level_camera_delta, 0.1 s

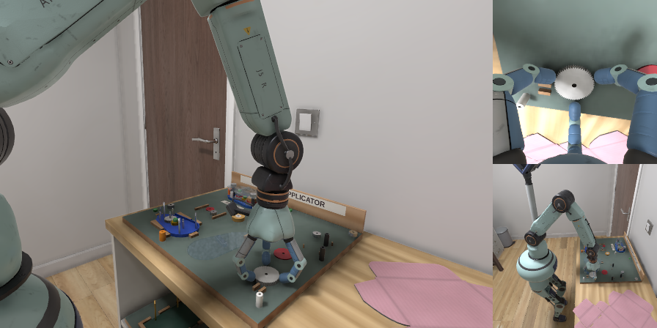R 54 329 461, -1 100 0, 88 1 48, 55, tips 0 -35 137, 31 18 137, -31 17 136. Base. Camera 357, 1 23 97, 100 -4 0

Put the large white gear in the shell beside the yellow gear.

R500504500500500500499t500500500i499500500m500500500 B500500500
